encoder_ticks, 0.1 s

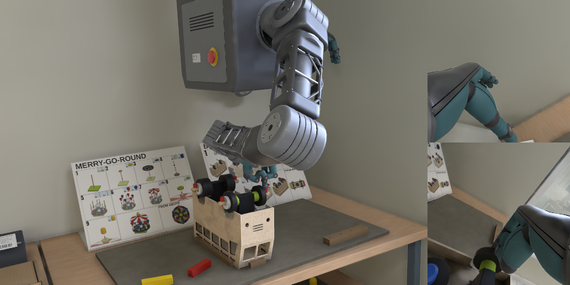R joints -38 38 -79 129 -81 -78 93, 55 -48 220, 23 9 -97, 97 -3 23, 0, tips 21 44 80, 17 51 125, 6 44 75, -10 41 66. L joints 49 34 -27 125 40 -115 44, 496 190 552, 0 0 -100, -100 0 0, 96, tips 15 12 123, 21 -106 124, 4 -106 125, -13 -107 122. Torso joints 581. Base. Camera -603 -1075 589, 43 88 -19, 89 -45 -6
1619,2484,1149,3520,1125,1157,3102,0,21,44,80,17,51,125,6,44,75,-10,41,66,2609,2436,1743,3475,2505,740,2548,96,15,12,123,21,-106,124,4,-106,125,-13,-107,122,581,0,0,2048

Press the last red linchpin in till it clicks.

1620,2490,1133,3550,1121,1141,3079,0,21,44,80,18,42,122,6,44,75,-10,40,67,2610,2435,1743,3474,2505,739,2548,96,15,12,123,21,-106,124,4,-106,125,-13,-107,122,581,0,0,2048
